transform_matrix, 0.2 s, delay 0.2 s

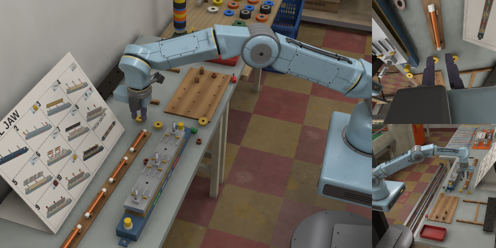R 718 235 100, 0 -1 -100, 100 -3 0, 20. Base. Camera 238 1197 1003, 25 -71 -66, -94 -33 0
matrix: 0.035 0.999 -0.001 0.718 0.999 -0.035 -0.008 0.235 -0.008 -0.001 -1.000 0.100; gripper: 0.020
base: 0.000 0.000 0.000

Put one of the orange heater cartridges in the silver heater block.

matrix: 0.036 0.999 0.000 0.718 0.999 -0.036 -0.010 0.236 -0.010 0.000 -1.000 0.100
base: 0.000 0.007 0.000
